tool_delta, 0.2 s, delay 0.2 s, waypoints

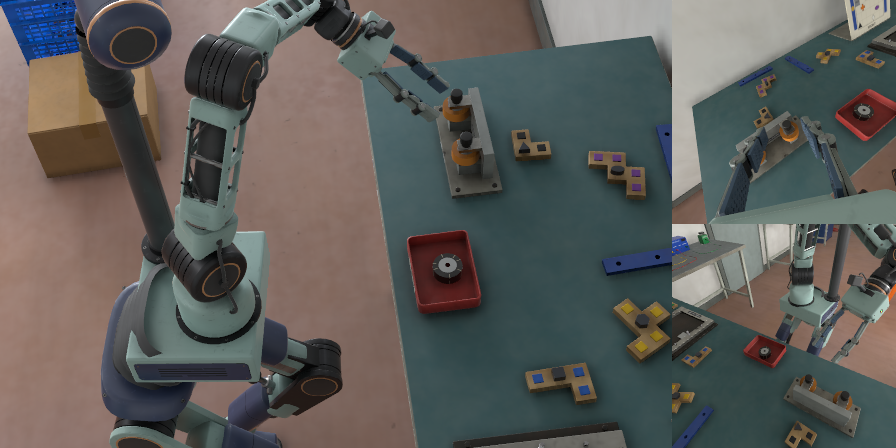R 62 1443 1361, 72 66 -23, -30 0 -95, 60. Base. Camera 2455, -6 80 60, 100 7 0

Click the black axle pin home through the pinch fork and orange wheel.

R506499491500499500500 B500500500
